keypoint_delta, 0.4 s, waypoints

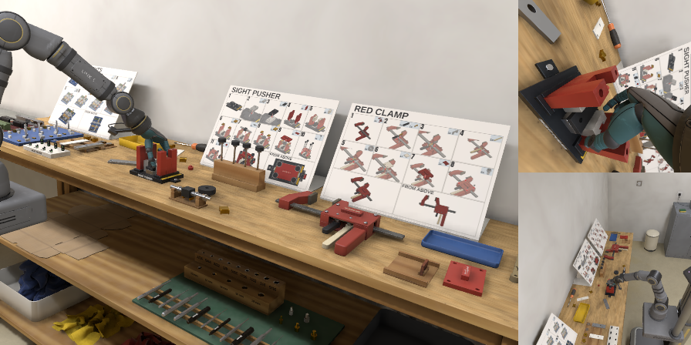R -268 374 1300, 32 92 -24, 57 2 82, 36, tips 13 6 105, 12 73 105, 5 36 62. Base. Camera 422, 2 28 96, 100 -7 0

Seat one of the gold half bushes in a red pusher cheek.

R503445508496502505495501495t500500500i500500500m500500499
